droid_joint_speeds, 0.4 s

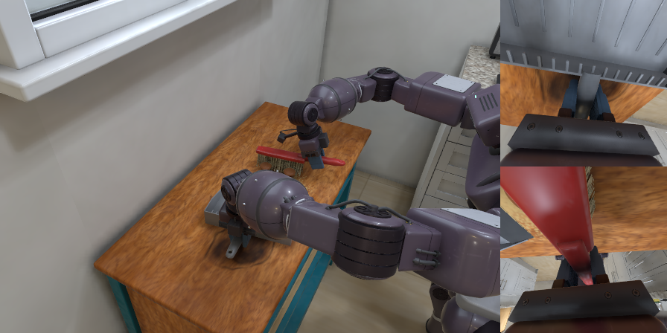R joints 130 44 -74 85 107 -102 62, 726 4 58, -37 -6 -93, 17 -99 -1, 22. L joints -24 136 55 84 -67 68 -53, 795 366 34, 0 0 -100, -99 -17 0, 22. Torso joints 25. Camera 468 914 783, 37 -68 -63, -87 -48 0

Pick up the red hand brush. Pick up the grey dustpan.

[0.08, -0.29, -0.04, -0.19, 0.01, 0.04, 0.10, 1.00, 0.00, 0.00, 0.00, 0.00, 0.00, 0.00, 0.00, 1.00, 0.000]
